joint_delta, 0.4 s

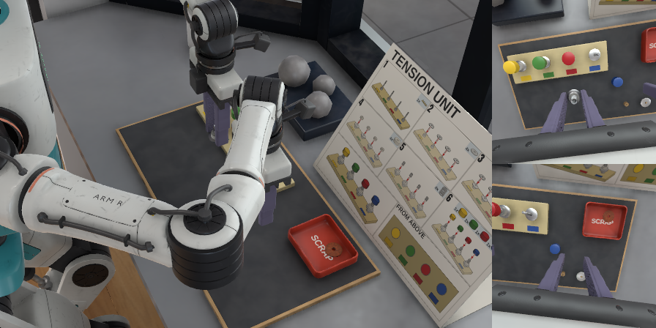R joints 95 45 -98 106 -88 84 -124, 446 -191 106, 1 1 -100, 10 -100 -1, 42. L joints 95 13 -96 92 -85 85 -93, 428 0 118, -1 0 -100, 14 -99 0, 31. Torso joints 285. Base. Camera 164 -927 1066, 22 64 -73, 95 -32 1

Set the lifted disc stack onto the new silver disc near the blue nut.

R445537472518444452488500 L475357504204498508350496 B500500500
